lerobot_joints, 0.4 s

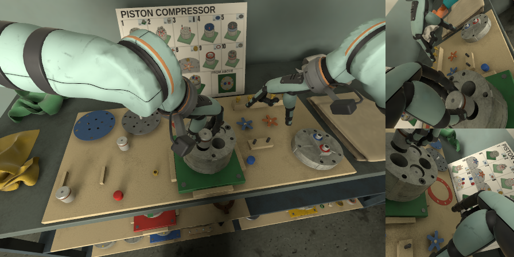R joints 57 60 -15 117 115 -103 34, 500 -188 153, 0 0 -100, 59 80 0, 61, tips 13 -10 103, 13 89 104, 6 36 62. L joints 114 52 -77 124 96 -69 73, 426 -31 167, 0 0 -100, -62 79 0, 22, tips 13 -21 104, 19 -57 105, 4 -55 105. Torso joints 155. Base. Head -1 37. Camera 206 -2 460, 63 -1 -78, -2 -100 0
{"right_j1.pos": 56.8, "right_j2.pos": 60.1, "right_j3.pos": -14.9, "right_j4.pos": 117.1, "right_j5.pos": 114.6, "right_j6.pos": -103.4, "right_j7.pos": 34.4, "right_grip.pos": 75, "right_thumb_x.pos": 12.6, "right_thumb_y.pos": -10.5, "right_thumb_z.pos": 103.2, "right_index_x.pos": 13.0, "right_index_y.pos": 89.1, "right_index_z.pos": 103.8, "right_middle_x.pos": 5.6, "right_middle_y.pos": 36.2, "right_middle_z.pos": 62.5, "left_j1.pos": 113.5, "left_j2.pos": 51.6, "left_j3.pos": -77.1, "left_j4.pos": 123.8, "left_j5.pos": 95.6, "left_j6.pos": -69.4, "left_j7.pos": 72.9, "left_grip.pos": 27, "left_thumb_x.pos": 13.1, "left_thumb_y.pos": -21.4, "left_thumb_z.pos": 104.4, "left_index_x.pos": 19.5, "left_index_y.pos": -56.7, "left_index_z.pos": 105.4, "left_middle_x.pos": 3.5, "left_middle_y.pos": -54.9, "left_middle_z.pos": 104.8, "t1.pos": 155.4, "forward.pos": 0.0, "left.pos": 0.0, "turn_left.pos": 0.0, "pan.pos": -1.0, "tilt.pos": 37.0}

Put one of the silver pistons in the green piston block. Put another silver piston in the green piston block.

{"right_j1.pos": 56.8, "right_j2.pos": 60.1, "right_j3.pos": -14.9, "right_j4.pos": 117.1, "right_j5.pos": 114.6, "right_j6.pos": -103.4, "right_j7.pos": 34.4, "right_grip.pos": 76, "right_thumb_x.pos": 12.6, "right_thumb_y.pos": -10.8, "right_thumb_z.pos": 103.3, "right_index_x.pos": 12.5, "right_index_y.pos": 89.2, "right_index_z.pos": 104.4, "right_middle_x.pos": 5.7, "right_middle_y.pos": 36.2, "right_middle_z.pos": 62.4, "left_j1.pos": 112.7, "left_j2.pos": 51.8, "left_j3.pos": -77.4, "left_j4.pos": 124.3, "left_j5.pos": 94.5, "left_j6.pos": -69.2, "left_j7.pos": 73.1, "left_grip.pos": 9, "left_thumb_x.pos": 16.8, "left_thumb_y.pos": -48.5, "left_thumb_z.pos": 94.4, "left_index_x.pos": 17.3, "left_index_y.pos": -37.8, "left_index_z.pos": 98.4, "left_middle_x.pos": 4.0, "left_middle_y.pos": -46.5, "left_middle_z.pos": 101.3, "t1.pos": 155.4, "forward.pos": 0.1, "left.pos": -0.1, "turn_left.pos": 0.0, "pan.pos": -1.0, "tilt.pos": 37.0}
